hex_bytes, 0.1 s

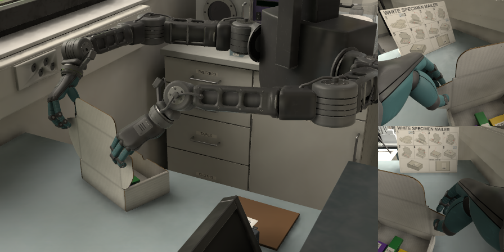R -341 672 1428, 35 87 -36, -76 4 -65, 18, tips 16 33 123, 21 64 124, 4 67 124, -12 68 122. L -170 672 1235, -31 87 39, 76 -2 65, 21, tips 16 -30 123, 21 -66 125, 4 -68 124, -12 -68 122. Base. Camera 859, 0 43 90, 100 1 0

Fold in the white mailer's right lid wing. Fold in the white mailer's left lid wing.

7FB807809800800800C7D8038567FE7FD7C17F58007E58058008008007F67FA80F800800800ED981179C7DF80383D7F080081C7EF800800800800800800
